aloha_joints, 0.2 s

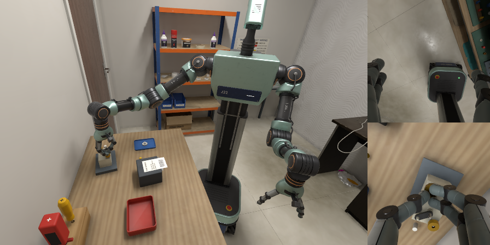R joints 33 45 61 37 -101 6, 512 -590 106, 0 0 -100, 89 -45 0, 0, tips 0 -7 145, 12 9 143, -12 6 145. L joints 29 -1 86 -1 -115 90, 551 229 85, 0 0 -100, 0 -100 0, 126, tips 0 75 145, 12 -74 147, -12 -74 147. Torso joints 752. Base. Camera 1087 -51 724, -83 -21 -52, -28 96 5
[0.501, -0.020, 1.506, -0.020, -2.006, 1.572, 1.00, 0.000, 0.075, 0.145, 0.012, -0.074, 0.147, -0.012, -0.074, 0.147, 0.580, 0.779, 1.064, 0.645, -1.759, 0.110, 0.00, 0.000, -0.007, 0.145, 0.012, 0.009, 0.143, -0.012, 0.006, 0.145, 0.752, 0.000, 0.000, 0.000]

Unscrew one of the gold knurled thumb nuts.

[0.501, -0.020, 1.505, -0.020, -2.005, 1.572, 1.00, 0.000, 0.075, 0.145, 0.012, -0.074, 0.147, -0.012, -0.074, 0.147, 0.583, 0.777, 1.064, 0.643, -1.761, 0.246, 0.00, 0.000, -0.008, 0.144, 0.012, 0.009, 0.143, -0.012, 0.006, 0.145, 0.752, 0.000, 0.000, 0.000]
